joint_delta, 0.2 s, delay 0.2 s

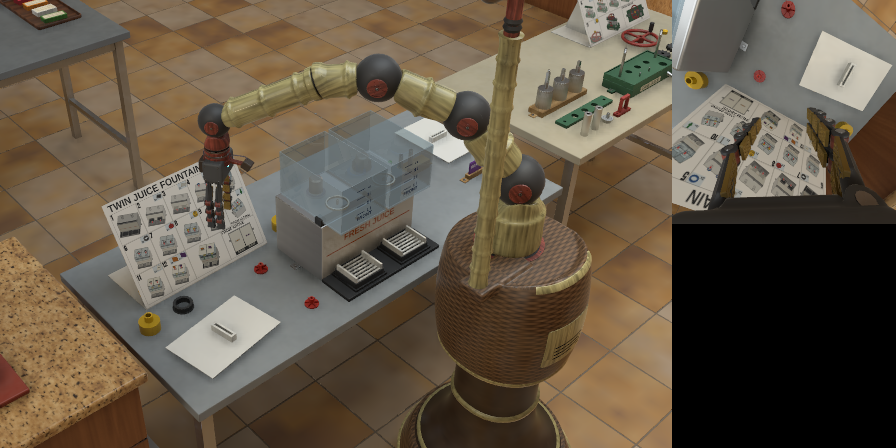R joints -43 39 18 58 0 65 8, 580 514 245, 0 1 -100, -57 82 1, 74. Torso joints 192. Base. Camera -989 1522 1616, 59 -53 -61, -66 -75 1

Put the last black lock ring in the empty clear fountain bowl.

R502496501503501499498500 B498590500
